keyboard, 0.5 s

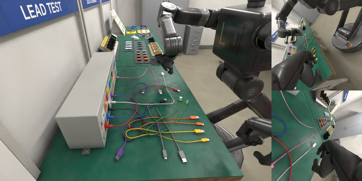R 179 368 718, 38 91 14, -33 0 94, 6, tips 18 32 107, 18 62 108, 6 43 74, -10 40 66, -21 39 60. L 295 352 223, -26 97 0, 4 1 -100, 10, tips 18 -29 106, 17 -65 108, 6 -43 74, -10 -41 66, -22 -39 60. Base. Camera 431, -1 56 83, 100 2 0

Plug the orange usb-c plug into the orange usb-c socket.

R> d24 f6 s3 e11 L> x1
